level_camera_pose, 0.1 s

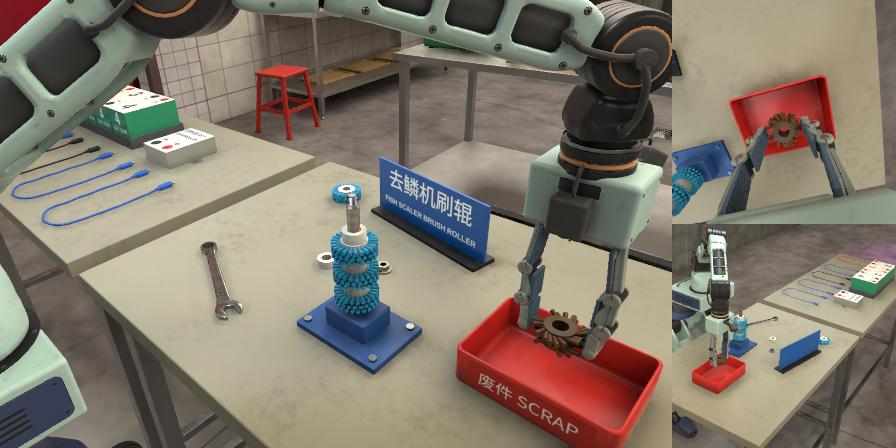R 218 372 423, -1 100 0, 71 1 -70, 57. Base. Camera 468, -3 49 87, 100 6 0
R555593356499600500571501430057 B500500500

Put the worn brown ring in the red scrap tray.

R555593356499600500571500430046
